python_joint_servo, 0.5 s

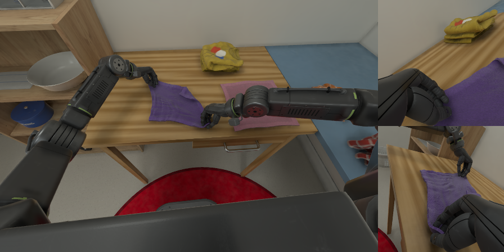R joints 84 61 -106 125 70 -31 35, 418 -103 798, -17 28 -95, 76 64 6, 7, tips 13 30 104, 18 49 105, 4 49 105, -10 48 102, -23 51 91. L joints 56 23 -45 63 70 -57 -2, 666 99 797, -7 -35 -94, -89 45 -10, 5, tips 13 -31 104, 17 -48 105, 3 -48 105, -10 -49 102, -23 -51 92. Torso joints 605. Base. Head -6 57. Camera 121 -7 1265, 54 -5 -84, -10 -100 0
right.servo_j([1.462, 1.069, -1.849, 2.173, 1.213, -0.535, 0.610])
right.gripper.move(0.007)
right.move_thumb(0.013, 0.030, 0.104)
right.move_index(0.018, 0.049, 0.105)
right.move_middle(0.004, 0.049, 0.105)
right.move_ring(-0.010, 0.048, 0.102)
right.move_little(-0.023, 0.051, 0.091)
left.servo_j([0.978, 0.403, -0.784, 1.099, 1.224, -0.991, -0.039])
left.gripper.move(0.005)
left.move_thumb(0.013, -0.031, 0.104)
left.move_index(0.017, -0.048, 0.105)
left.move_middle(0.003, -0.048, 0.105)
left.move_ring(-0.010, -0.049, 0.102)
left.move_little(-0.023, -0.051, 0.092)
torso.move(0.605)
base.move(0.000, 0.000, 0.000)
head.move(-0.100, 1.000)

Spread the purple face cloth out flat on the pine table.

right.servo_j([1.462, 1.067, -1.851, 2.170, 1.222, -0.539, 0.609])
right.move_thumb(0.013, 0.028, 0.104)
right.move_index(0.018, 0.051, 0.105)
right.move_middle(0.004, 0.051, 0.105)
right.move_ring(-0.011, 0.048, 0.101)
right.move_little(-0.023, 0.053, 0.091)
left.servo_j([0.977, 0.398, -0.784, 1.084, 1.228, -0.991, -0.048])
left.gripper.move(0.006)
left.move_thumb(0.013, -0.030, 0.104)
left.move_middle(0.003, -0.050, 0.105)
left.move_ring(-0.012, -0.054, 0.104)
left.move_little(-0.023, -0.052, 0.092)
head.move(-0.100, 0.998)
